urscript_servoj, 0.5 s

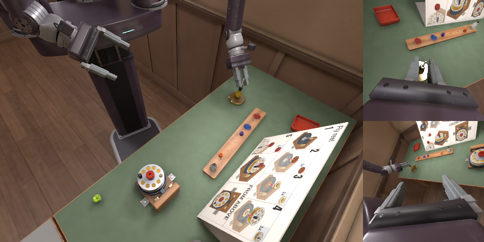R joints -11 -10 58 137 -47 -61 -154, 274 -2 331, 41 73 -54, 61 -67 -43, 94. L joints 67 52 48 74 99 46 8, 356 474 107, 73 -12 -68, -16 -99 1, 24. Torso joints 886. Base. Camera 781 -60 676, -52 28 -81, 47 88 1
servoj([-0.1841, -0.1712, 1.0173, 2.3942, -0.8258, -1.0621, -2.6902]) # right
rq_move(0) # right
servoj([1.1668, 0.9100, 0.8369, 1.2933, 1.7199, 0.8101, 0.1437]) # left
rq_move(189) # left
set_torso([0.886])
set_base([0.000, 0.000, 0.0000])

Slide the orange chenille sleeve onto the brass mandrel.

servoj([-0.1835, -0.1707, 1.0167, 2.3937, -0.8267, -1.0615, -2.6895]) # right
servoj([1.0004, 0.7528, 0.8524, 1.3900, 1.8242, 0.7702, 0.1969]) # left
